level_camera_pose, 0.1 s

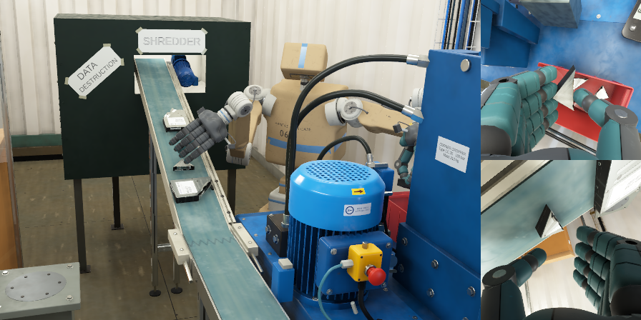R -192 531 1851, -77 62 -18, 3 -25 -97, 48, tips 0 -39 181, 43 35 184, 14 35 184, -14 35 184, -43 35 184. L 571 529 1568, -13 90 -41, -48 30 83, 26, tips 0 35 180, 43 -17 183, 14 -17 183, -14 -17 183, -43 -17 183. Camera 742, 1 29 96, 100 -3 0
R452633713423562482503475403048t500500500i500500500m500500500r500500500l500500500 L643632642487590459452530583026t500500500i500500500m500500500r500500500l500500500

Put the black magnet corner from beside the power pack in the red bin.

L646635643489591459466535587011t500489498i500505498m500505498r500504499l500504499
